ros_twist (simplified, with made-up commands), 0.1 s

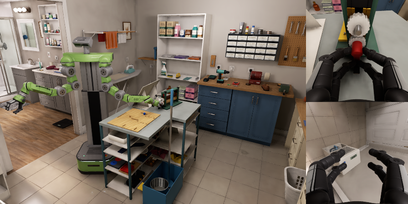R 546 -553 194, 56 -43 -70, 56 -43 71, 53, tips 19 -34 146, 18 35 146, -18 35 146, -18 -34 146. L 64 776 51, -63 58 -51, 67 74 0, 18, tips 19 17 146, 18 -18 146, -18 -9 148, -18 9 147. Base. Camera 2200 645 896, -94 2 -35, 2 100 1

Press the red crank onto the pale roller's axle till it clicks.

right_twist: {linear: {x: 0.002, y: -0.004, z: -0.003}, angular: {x: 0.00, y: 0.00, z: 0.00}}
right_gripper: {position: 0.053}
right_thumb: {thumb_x: 0.000, thumb_y: 0.000, thumb_z: 0.000}
right_index: {index_x: 0.000, index_y: 0.000, index_z: 0.000}
right_middle: {middle_x: 0.000, middle_y: 0.000, middle_z: 0.000}
right_ring: {ring_x: 0.000, ring_y: 0.000, ring_z: 0.000}
left_twist: {linear: {x: -0.009, y: 0.009, z: 0.002}, angular: {x: 0.00, y: 0.00, z: 0.00}}
left_gripper: {position: 0.004}
left_thumb: {thumb_x: 0.001, thumb_y: 0.104, thumb_z: 0.060}
left_index: {index_x: 0.000, index_y: -0.145, index_z: 0.105}
left_middle: {middle_x: 0.000, middle_y: -0.145, middle_z: 0.130}
left_ring: {ring_x: 0.000, ring_y: 0.140, ring_z: 0.125}
cmd_vel: {linear: {x: 0.000, y: 0.000}, angular: {z: 0.00}}
